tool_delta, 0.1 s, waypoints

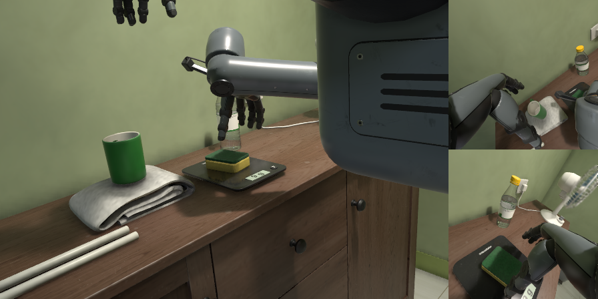R 1 224 879, -19 98 12, 51 0 86, 96, tips 17 -13 122, 29 106 123, 6 107 125, -18 107 121. L -125 -41 734, 0 100 0, 66 0 -75, 96, tips 17 13 122, 29 -106 123, 6 -107 125, -18 -107 121. Camera 342, -3 30 95, 99 11 0

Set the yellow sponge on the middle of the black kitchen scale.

R471499465500500500500t500500500i500500500m500500500r500500500 L501501500500500500500
